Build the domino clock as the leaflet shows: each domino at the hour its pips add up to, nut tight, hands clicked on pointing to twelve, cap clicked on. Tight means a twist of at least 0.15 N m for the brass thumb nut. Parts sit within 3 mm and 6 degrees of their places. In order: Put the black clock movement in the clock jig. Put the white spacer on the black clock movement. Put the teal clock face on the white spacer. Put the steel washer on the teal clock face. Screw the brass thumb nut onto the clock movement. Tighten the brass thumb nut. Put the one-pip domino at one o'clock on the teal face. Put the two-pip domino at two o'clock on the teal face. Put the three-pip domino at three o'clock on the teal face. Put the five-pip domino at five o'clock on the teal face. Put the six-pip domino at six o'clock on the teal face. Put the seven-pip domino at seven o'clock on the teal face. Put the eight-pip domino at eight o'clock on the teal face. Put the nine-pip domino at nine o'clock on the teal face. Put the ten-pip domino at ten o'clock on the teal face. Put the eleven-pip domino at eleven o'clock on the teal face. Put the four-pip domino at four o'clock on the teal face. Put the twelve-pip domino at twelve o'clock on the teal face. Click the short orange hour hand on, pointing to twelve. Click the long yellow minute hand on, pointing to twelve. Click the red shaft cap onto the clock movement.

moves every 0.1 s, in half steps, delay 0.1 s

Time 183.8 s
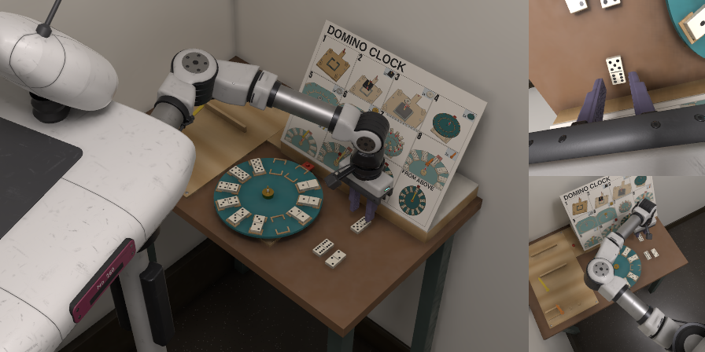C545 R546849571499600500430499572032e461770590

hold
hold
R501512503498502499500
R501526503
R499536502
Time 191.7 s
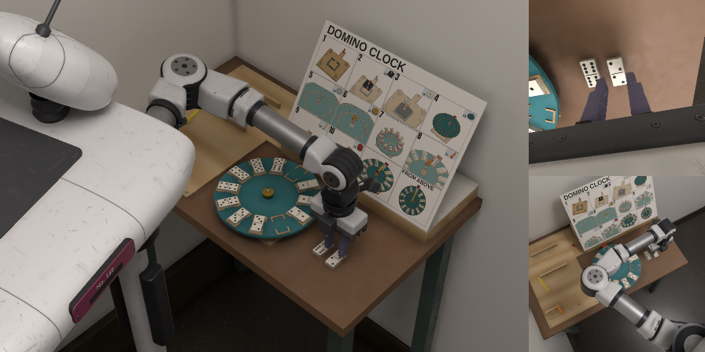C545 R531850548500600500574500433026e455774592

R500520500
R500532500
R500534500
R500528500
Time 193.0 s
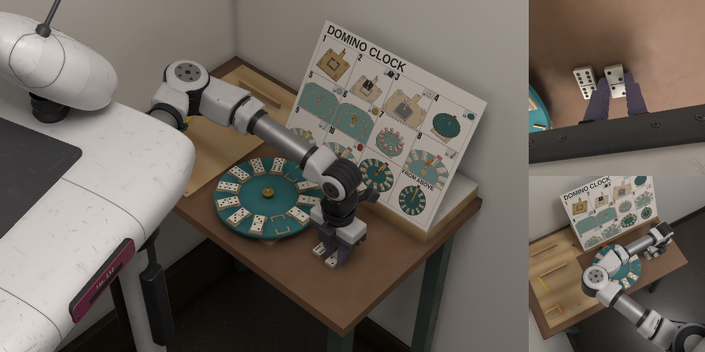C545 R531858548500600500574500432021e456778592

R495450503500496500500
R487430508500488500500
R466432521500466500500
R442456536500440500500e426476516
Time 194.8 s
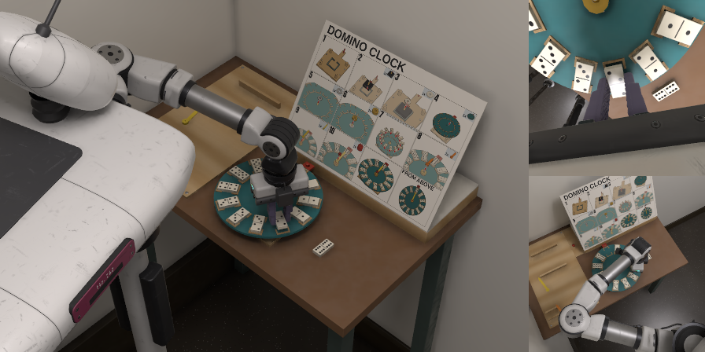C545 R502846565500600500596500528021e420769595

R502510501
R500510500
R500512500
R500512500
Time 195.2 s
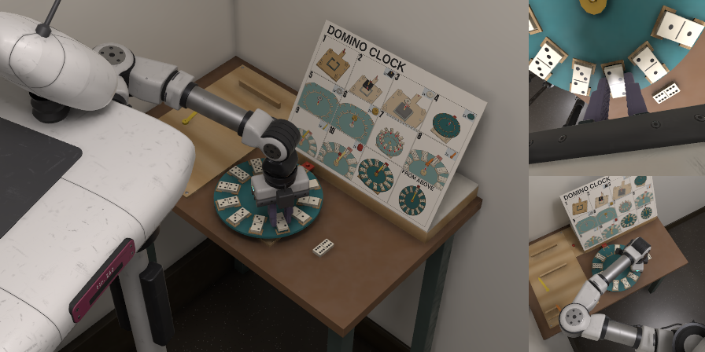C545 R502848565500600500596500528021e420770596

R500508500
R500500500
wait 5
R500500500500500500510
R500500500500500500508
hold
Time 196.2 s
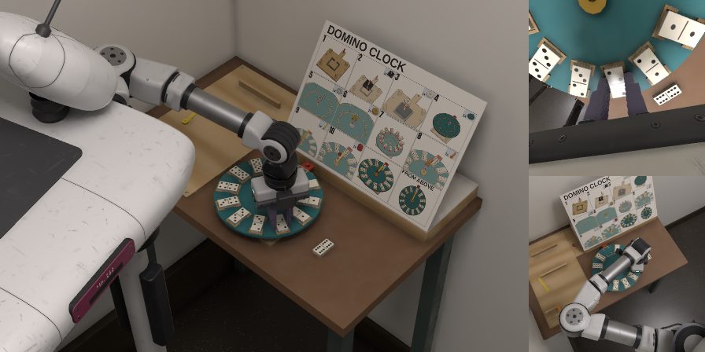C545 R502849565500600500596500528021e420770596

hold
hold
hold
hold
R503488499500504500500
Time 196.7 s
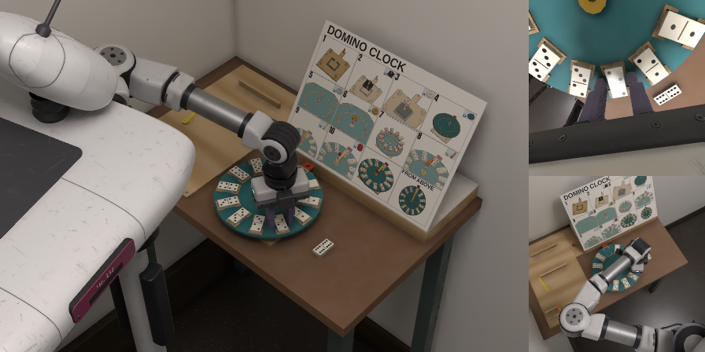C545 R502849565500600500596500528029e420770596

R509472497500512500503
R527470488500538500500
R549480478500566500500
R566492471500586500500
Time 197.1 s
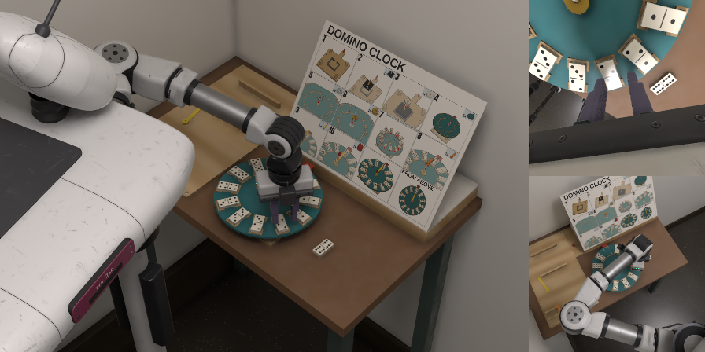C545 R506844564500600500599500511029e422768596

R571496468500594500500
R569504468500594500500
R567512469500590500500
R551526478500568500500
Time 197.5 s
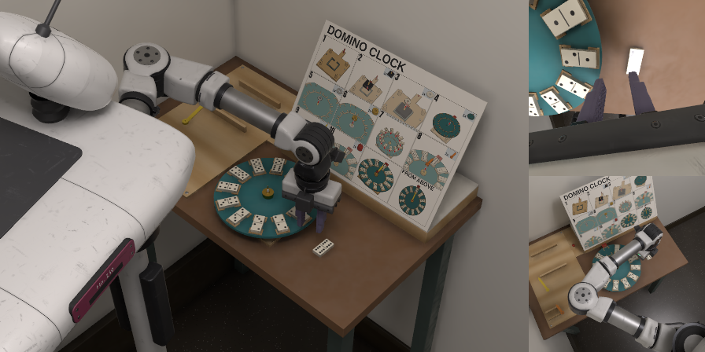C545 R520844558500600500586500450032e438770595

R529536488500538500500
R508532496500514500500
hold
R500502500
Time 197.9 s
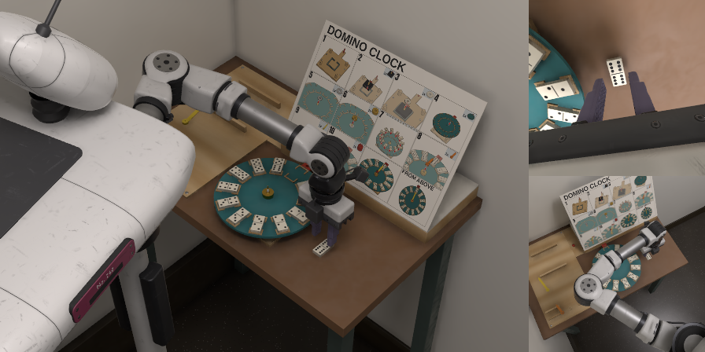C545 R525850555500600500571500430032e446774595

hold
hold
R500514500
R500528500
R500536500
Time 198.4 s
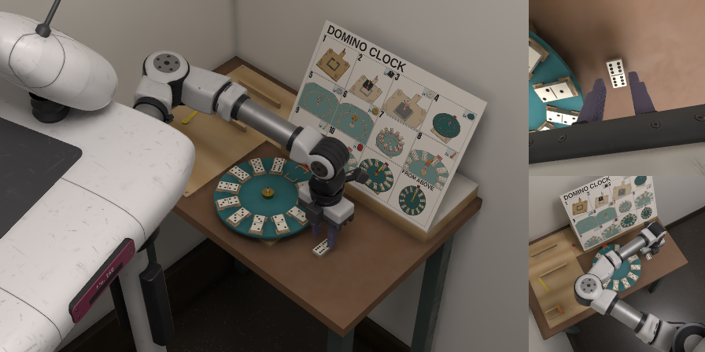C545 R525852555500600500571500430032e447774595

R500532500
R500522500
R500512500
hold
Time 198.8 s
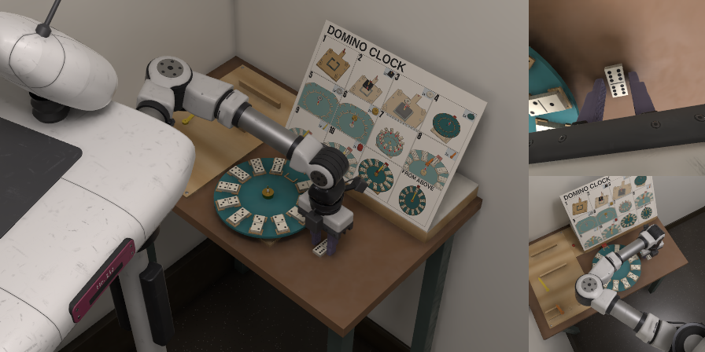C545 R525857555500600500571500430032e447778595

hold
R500500500500500500468
hold
hold
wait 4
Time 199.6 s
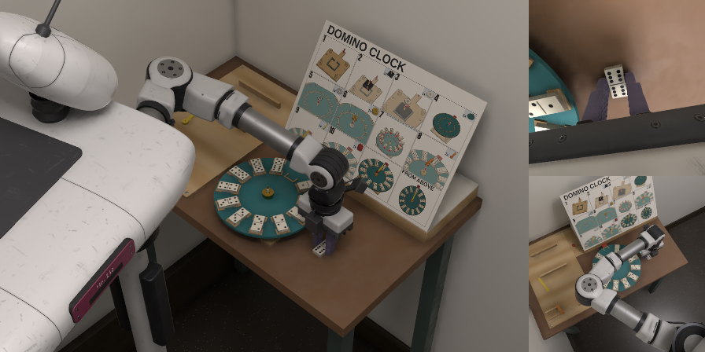C545 R525858555500600500571500430022e447778595

hold
R500496500
R500480500
R499460504
R495436517
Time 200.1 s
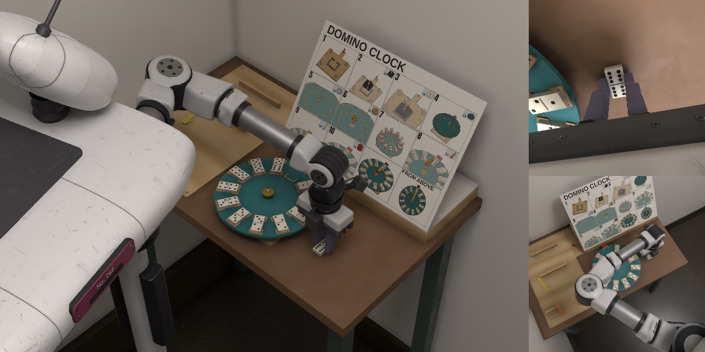C545 R525855555500600500571500430021e447777595

R490426537
R484442564
R478470588
R473492603
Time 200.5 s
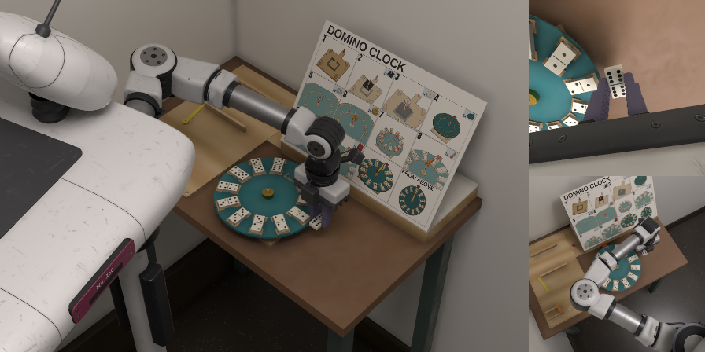C545 R522843564500600500571500430021e441770595

R473498605
R473500605
R473500605
R473502605500498500500
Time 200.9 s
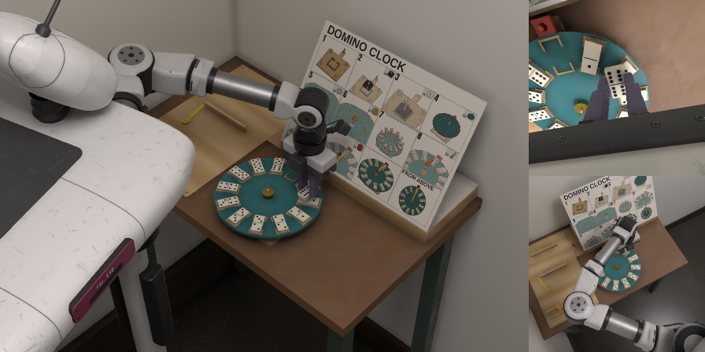C545 R517843585500600500571500430021e430770596

R475504597
R482514570
R490524539
R497520516
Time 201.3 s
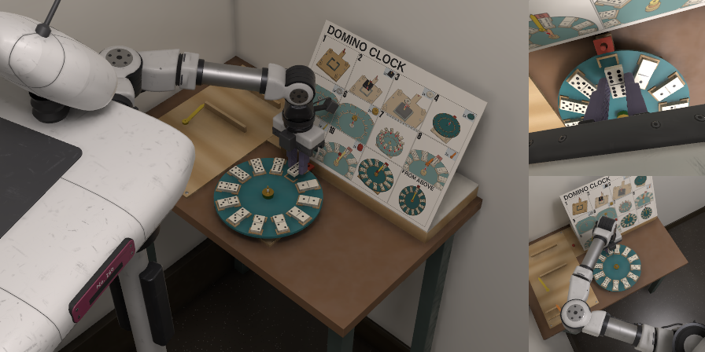C545 R512844602500600499572499430021e424772596

hold
R500500500
hold
hold
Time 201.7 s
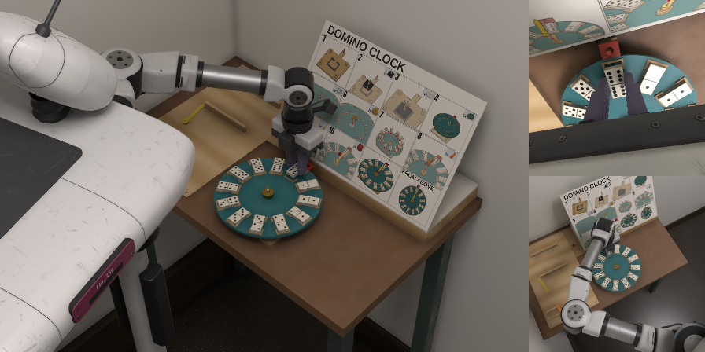C545 R512846603500600500572500430021e424773596

R500502500
R500504500500498500500
R500508500
R500510500
R500512500
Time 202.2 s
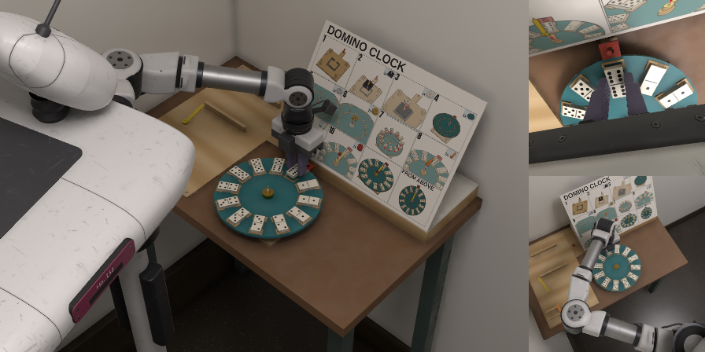C545 R511847603500600500572500431021e424774596

R500512500
R500510500
R500506500
hold
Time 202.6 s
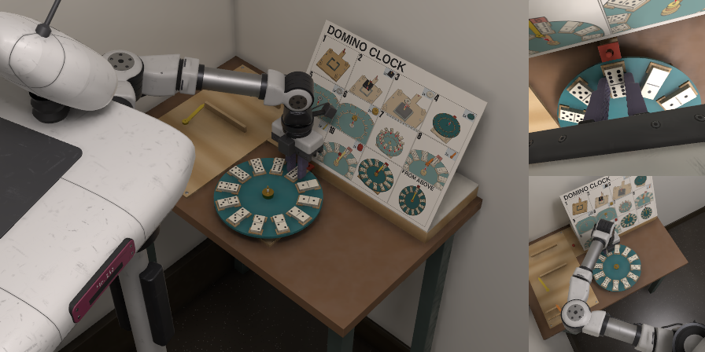C545 R511849603500600500572500431021e424775596

hold
R500500500
hold
hold
hold
R500500500500500500510
R500500500500500500508
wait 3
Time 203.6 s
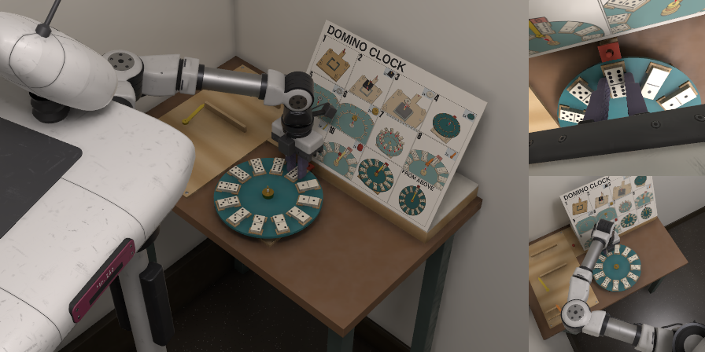C545 R511849603500600500572500431028e424775596

hold
R500496500
R496482501500498500500
R484466505500492500497
R453458514500472500500
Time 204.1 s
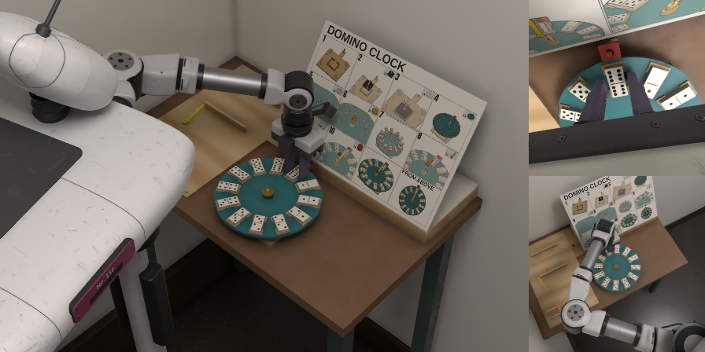C545 R511848603500600500573500431029e423774596

R425464524500454500500
R404480530500442500500
R397492532500438500500
R393500533500436500500
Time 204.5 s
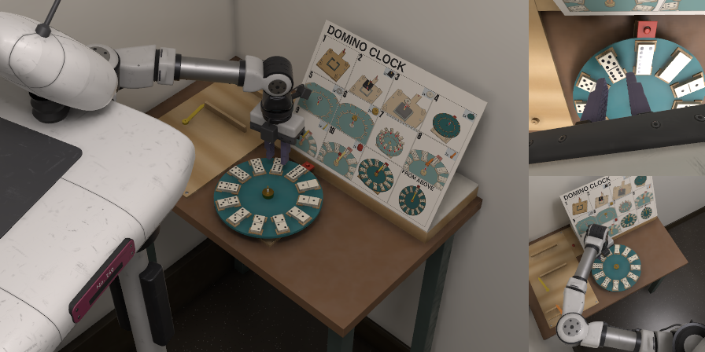C545 R498841607500600500588500453026e411769594

R393500533500436500500
R395500534500436500500
R395500534499436502500
R395502534499436502500
